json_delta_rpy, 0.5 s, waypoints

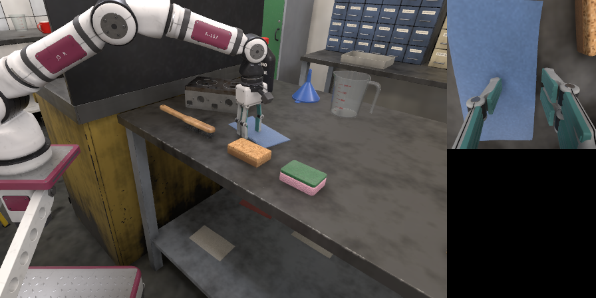R 407 -689 882, 2 -4 -100, -53 85 -4, 50. Camera -402 -585 1281, 86 -2 -50, -2 -100 1

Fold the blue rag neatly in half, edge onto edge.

{"arm": {"position": {"x": 2.4, "y": -2.0, "z": -9.7}, "rotation": {"roll": 0.1, "pitch": -0.4, "yaw": 0.0}}}
